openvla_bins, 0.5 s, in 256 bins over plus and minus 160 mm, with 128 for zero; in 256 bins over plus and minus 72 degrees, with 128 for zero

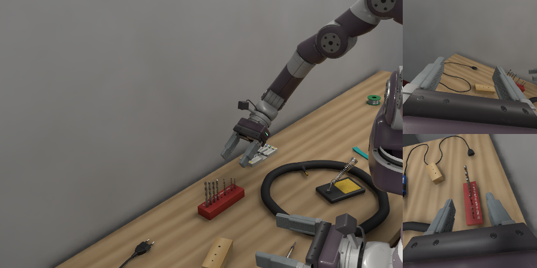R 97 71 1287, -56 79 -24, -70 -30 65, 60. L 130 191 795, -87 -10 48, 46 -50 74, 94. Camera 796, -7 -88 -46

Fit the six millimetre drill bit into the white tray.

125 134 126 128 127 128 164 128 128 128 128 128 128 255
